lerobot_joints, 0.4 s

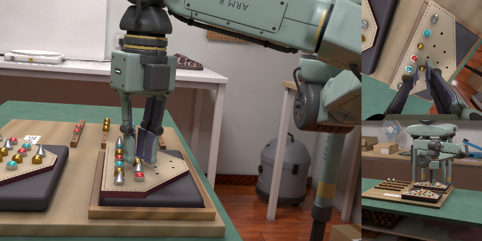R joints -82 107 74 105 69 100 35, 633 200 78, 0 0 -100, -89 -47 0, 17. Torso joints 553. Camera 671 789 258, -16 -96 -21, -99 15 9
{"j1.pos": -82.2, "j2.pos": 107.0, "j3.pos": 73.7, "j4.pos": 105.2, "j5.pos": 68.9, "j6.pos": 100.4, "j7.pos": 34.8, "grip.pos": 14, "t1.pos": 553.2}

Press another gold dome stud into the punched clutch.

{"j1.pos": -77.6, "j2.pos": 110.0, "j3.pos": 72.1, "j4.pos": 104.9, "j5.pos": 65.6, "j6.pos": 101.0, "j7.pos": 29.4, "grip.pos": 22, "t1.pos": 553.2}
